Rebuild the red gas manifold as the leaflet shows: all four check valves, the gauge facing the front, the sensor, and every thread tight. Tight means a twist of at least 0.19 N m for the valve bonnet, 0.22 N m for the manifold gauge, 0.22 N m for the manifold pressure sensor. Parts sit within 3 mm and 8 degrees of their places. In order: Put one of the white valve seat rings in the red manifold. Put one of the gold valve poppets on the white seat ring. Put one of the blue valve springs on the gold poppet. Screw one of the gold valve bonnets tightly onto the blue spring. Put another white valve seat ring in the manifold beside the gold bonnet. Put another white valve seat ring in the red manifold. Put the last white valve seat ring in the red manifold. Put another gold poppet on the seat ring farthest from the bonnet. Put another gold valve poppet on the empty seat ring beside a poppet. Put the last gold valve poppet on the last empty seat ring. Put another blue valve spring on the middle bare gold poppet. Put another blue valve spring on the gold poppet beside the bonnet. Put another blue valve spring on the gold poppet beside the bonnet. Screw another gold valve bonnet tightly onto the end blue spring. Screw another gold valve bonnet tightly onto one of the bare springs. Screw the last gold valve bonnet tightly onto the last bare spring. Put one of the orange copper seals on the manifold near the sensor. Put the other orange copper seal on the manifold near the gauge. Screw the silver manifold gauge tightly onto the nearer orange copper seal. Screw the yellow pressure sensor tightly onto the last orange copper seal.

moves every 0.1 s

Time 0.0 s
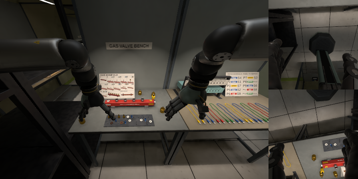C532 R558578326500600500401500510126t500425645i523574647m500574647r477574647e608495269 L457588331500600499600500492126t500576645i523426647m500426647r477426647e394511294 E506532

R500499499 L500499499
E499510
E496535
R500500498 E492565
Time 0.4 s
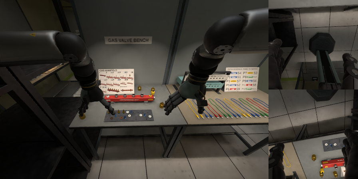C537 R557576327500600500400500509126t500425645i523574647m500574647r477574647e608493270 L456586331500600499600500492126t500576645i523426647m500426647r477426647e393509294 E505537

E489585
E489584
E492561
hold
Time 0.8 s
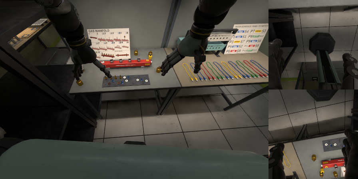C555 R553571333500600500400500505126t500425645i523574647m500574647r477574647e606488278 L452581333500600499600500496126t500576645i523426647m500426647r477426647e391504294 E503555

hold
hold
hold
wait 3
R500496499 L500497498
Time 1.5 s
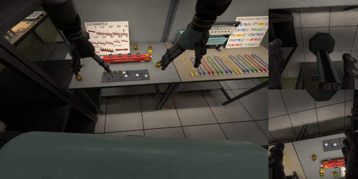C557 R553571333500600500400500505126t500425645i523574647m500574647r477574647e606487279 L451581333500600499600500497126t500576645i523426647m500426647r477426647e391503294 E502557

R500490499e499491501 L500490498e501491501
R500482498e499483502 L500481499e501482501
R501475498e499478501 L501475499e502478501
R501475498e498478500 L501476498e502479501
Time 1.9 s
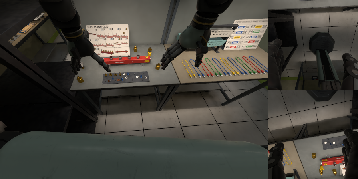C557 R553569333500600500400500505126t500425645i523574647m500574647r477574647e606488278 L451579333500600499600500497126t500576645i523426647m500426647r477426647e391504293 E502557

R500477499e498479501 L501477498e502479501
R500481499e499481503 L500480499e501481502
R500480499e499480502 L500480499e501480502
R500480499e499480502 L500480499e501480501
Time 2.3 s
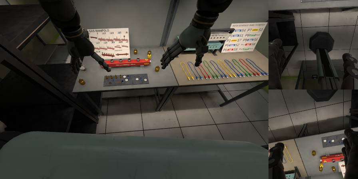C557 R553569333500600500400500505126t500425645i523574647m500574647r477574647e605488278 L451579333500600499600500497126t500576645i523426647m500426647r477426647e391504293 E502557

R500481499e499481502 L500481499e501480502
R500487498e501484504 L500487498e500484503
hold
hold
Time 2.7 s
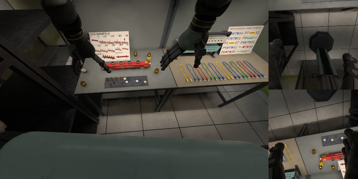C557 R553571333500600500400500505126t500425645i523574647m500574647r477574647e606488279 L451581333500600499600500497126t500576645i523426647m500426647r477426647e391503294 E502557

hold
hold
hold
hold
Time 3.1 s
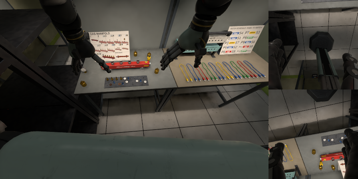C557 R553571333500600500400500505126t500425645i523574647m500574647r477574647e606488279 L451581333500600499600500497126t500576645i523426647m500426647r477426647e391503293 E502557

R502499498
R506499498
R510499498500501501500
R514498498500502501500
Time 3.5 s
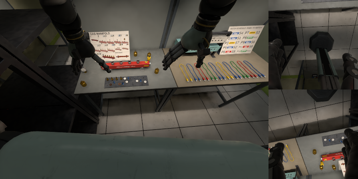C557 R556571333499600500400499506126t500425645i523574647m500574647r477574647e608488278 L451581333500600499600500497126t500576645i523426647m500426647r477426647e391503293 E502557

R518498497499502501500e508501491
R522498495499502502500e511501487
R526499494499503503500e515503485
R528500492499503503500e517505484
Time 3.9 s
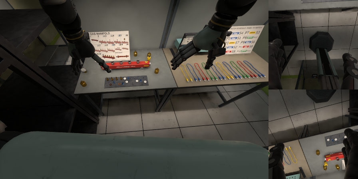C557 R566570331495600499401496510126t500425645i523574647m500574647r477574647e613489272 L451581333500600499600500497126t500576645i523426647m500426647r477426647e391503293 E502557

R529501490499503504500e518507482
R531502488498503505500e520509480
R532505485498502506500e521511479
R531507483498502507500e522514477
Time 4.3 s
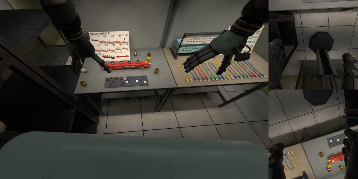C557 R580572326486599496402487514126t500425645i523574647m500574647r477574647e623493262 L451581333500600499600500497126t500576645i523426647m500426647r477426647e391504293 E502557

R528510481497502509500e522518477
R525513478497501511500e523522476
R522516477498500512500e523525476
R518518478499499512500e522528478
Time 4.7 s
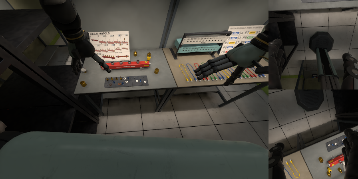C557 R590579317469595493406470515126t500425645i523574647m500574647r477574647e634504250 L451581333500600499600500497126t500576645i523426647m500426647r477426647e390503294 E502557

R513521478499498514500e521532479
R507522481500497514500e518533482
R504523485502496513500e516535485
R501524489504496512500e514537487
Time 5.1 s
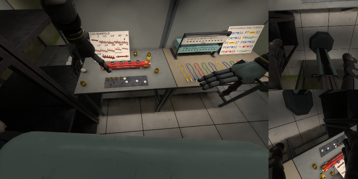C557 R593589310450586493414451510126t500425645i523574647m500574647r477574647e643520241 L451581333500600499600500497126t500576645i523426647m500426647r477426647e390503294 E502557

R498523494505496510500e511534491
R495522498506495508500e509532495
R493522501507495507500e508534497
R490523504508494506500e506533501
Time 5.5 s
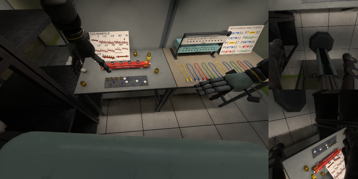C557 R591599311439579497421439498126t500425645i523574647m500574647r477574647e647535238 L451581333500600499600500497126t500576645i523426647m500426647r477426647e390503294 E502557

R486523506508493505500e504532507
R483522506508492505500e503534511
R479520508508491504500
R474519509508490503500e499532519
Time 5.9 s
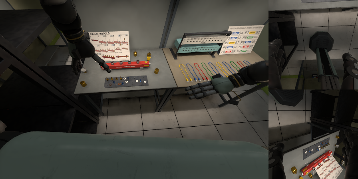C557 R583610314434575498427435481126t500425645i523574647m500574647r477574647e648550242 L451581333500600499600500497126t500576645i523426647m500426647r477426647e390503294 E502557

R472519509508488502500e497526523
R470516510509487502500e496522526
R469515510509486501500e494519529
R468515509509485499500e492516532
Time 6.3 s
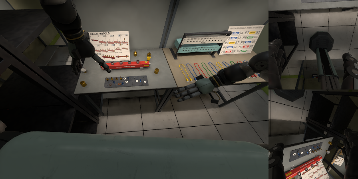C557 R570617319433574493435437458126t500425645i523574647m500574647r477574647e646559253 L451581333500600499600500497126t500576645i523426647m500426647r477426647e390503294 E502557

R468513508509485498500e491511534
R471511507509485497500e490506535
R474510507509484496500e489501534
R476509506509484495500e488497535
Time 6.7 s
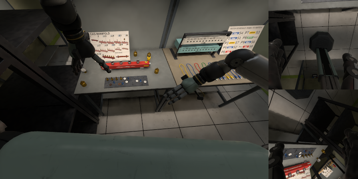C557 R558623323440579488445448435126t500425645i523574647m500574647r477574647e642562267 L451581333500600499600500497126t500576645i523426647m500426647r477426647e390503294 E502557

R479508506509484494500e487493533
R482508505509484493500e486489533
R487508505509485492500e486487531
R490507506509485491500e485484528
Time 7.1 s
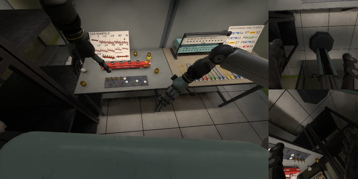C557 R552627325452587486458463417126t500425645i523574647m500574647r477574647e637558280 L451581333500600499600500497126t500576645i523426647m500426647r477426647e390503293 E502557

R494506506508485491500e485482528
R498504507508486490500e485480525
R502503507508488490500e486480520
R504503507507489490500e487480518
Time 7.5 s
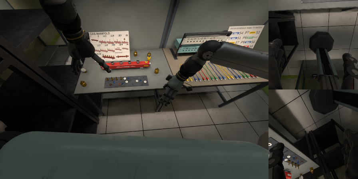C557 R552630329468594488472478406126t500425645i523574647m500574647r477574647e631550290 L451581333500600499600500497126t500576645i523426647m500426647r477426647e391504293 E502557

R506502507507489490500e486479516
R508500508506490490500e485480515
R510499508506491490500e488481512
R511499508505492491500e488481510
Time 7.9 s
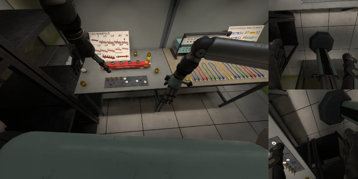C557 R556630333484598493484490402126t500425645i523574647m500574647r477574647e625541296 L451581333500600499600500497126t500576645i523426647m500426647r477426647e391503293 E502557

R511498507504493492500e489481508
R510497507504494493500e489484507
R509497506504495493500e491487506
R509497505503496494500e492489505
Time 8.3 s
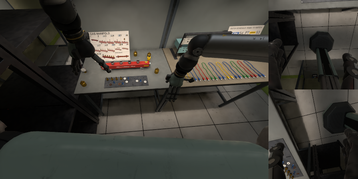C557 R561629337495600498493497400126t500425645i523574647m500574647r477574647e621533298 L451581333500600499600500497126t500576645i523426647m500426647r477426647e391503293 E502557

R508497504502497495500e493490504
R506498502502497496500e495494503
R503498501e497497502
R502498500501499499500e498497501
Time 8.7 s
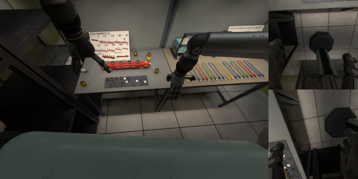C557 R564628338500600500496500400126t500425645i523574647m500574647r477574647e620530299 L451581333500600499600500497126t500576645i523426647m500426647r477426647e391503293 E502557

hold
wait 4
R499499498
hold
R500499498
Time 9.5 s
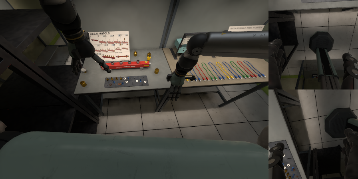C557 R564628338500600500496500400126t500425645i523574647m500574647r477574647e619529299 L451581333500600499600500497126t500576645i523426647m500426647r477426647e391503293 E502557

hold
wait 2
B504499502
B511498504
B518497507
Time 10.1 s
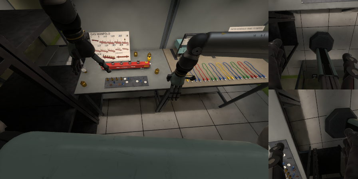C557 R564628339500600500496500400126t500425645i523574647m500574647r477574647e620530301 L451581333500600500600500497126t500576645i523426647m500426647r477426647e391503295 E502557

B524496510
B531494512
B536493514
B541493516
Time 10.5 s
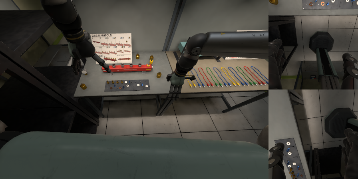C557 R564628339500600500496500400126t500425645i523574647m500574647r477574647e619530300 L451581334500600499600500497126t500576645i523426647m500426647r477426647e391503294 E502557

B545492518
B548492520
B551491521
B553491521
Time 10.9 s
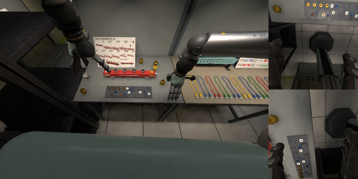C557 R564628338500600500496500400126t500425645i523574647m500574647r477574647e619530300 L451581333500600499600500497126t500576645i523426647m500426647r477426647e391503294 E502557

B554491521
B553491521
B553491521
B550492520
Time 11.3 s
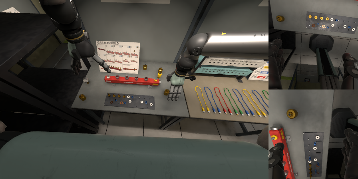C557 R564628338500600500496500400126t500425645i523574647m500574647r477574647e619529299 L451581333500600499600500497126t500576645i523426647m500426647r477426647e390503293 E502557

B548492519
B544492518
B540493517
B536493515
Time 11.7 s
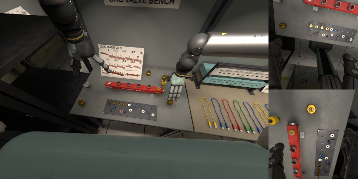C557 R564628338500600500496500400126t500425645i523574647m500574647r477574647e619529298 L451581333500600499600500497126t500576645i523426647m500426647r477426647e390503292 E502557

B530494512
L500499498 B524496509
B518497507
B511498504
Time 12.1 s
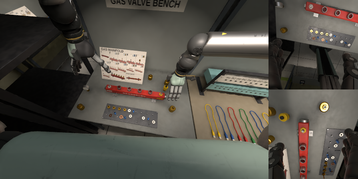C557 R564628337500600500496500400126t500425645i523574647m500574647r477574647e619529298 L451581332500600499600500497126t500576645i523426647m500426647r477426647e390503292 E502557

hold
hold
hold
hold
